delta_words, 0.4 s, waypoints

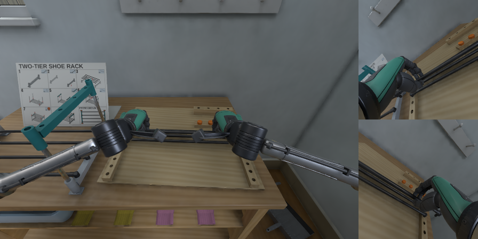R 135 351 397, 2 91 42, 3 -42 91, 7, tips 15 35 124, 24 57 126, 6 57 125, -10 41 57, -21 40 53. L -125 352 406, 1 91 42, -4 43 -90, 7, tips 15 -35 124, 23 -57 125, 6 -57 125, -10 -41 57, -22 -40 52. Base. Head 0 27. Camera 470, 0 60 80, 100 0 0

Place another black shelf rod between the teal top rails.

R left 2 up 97 away 2 tipaway 0 close 7t502518494i498491497m500493497r500500500l500500500 L left 3 up 97 near 3 tipaway 0 close 7t502484494i498509497m500509496r500498499l501500501 B500500500
